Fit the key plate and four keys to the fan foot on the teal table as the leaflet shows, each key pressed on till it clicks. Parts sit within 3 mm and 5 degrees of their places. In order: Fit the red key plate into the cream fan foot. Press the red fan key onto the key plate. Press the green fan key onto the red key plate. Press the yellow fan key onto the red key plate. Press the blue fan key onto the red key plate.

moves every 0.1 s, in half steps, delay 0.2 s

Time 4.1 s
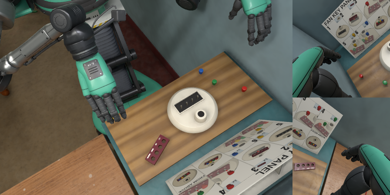C561 R464629320500600500537500407096t515488623i521606624m504606625r487607622l472604602e377617340 L559639379501600500462500592096t515512623i521394624m504394625r487393622l472396602e526657445

hold
B501495500
B503483500
B505467500
B507454500
B508448500
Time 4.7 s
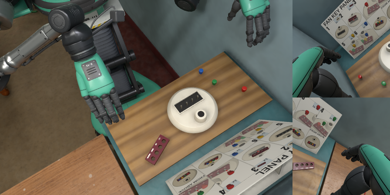C561 R462629319499600499537500407096t515488623i521606624m504606625r487607622l472604602e375617338 L557639378500600500462500592096t515512623i521394624m504394625r487393622l472396602e524657444

B508449500
B506458500
R511498507 B504473500
B502489500
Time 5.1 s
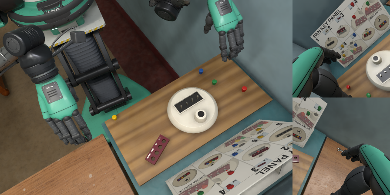C561 R441629306500600500537500407096t515488623i521606624m504606625r487607622l472604602e358617328 L536638365501600500462500593096t515512623i521394624m504394625r487393622l472396602e506657433

hold
hold
hold
hold
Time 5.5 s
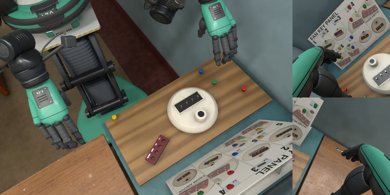C561 R439629305500600500537500407096t515488623i521606624m504606625r487607622l472604602e352617324 L534639364501600500462500592096t515512623i521394624m504394625r487393622l472396602e501657430

L493496498
hold
hold
hold
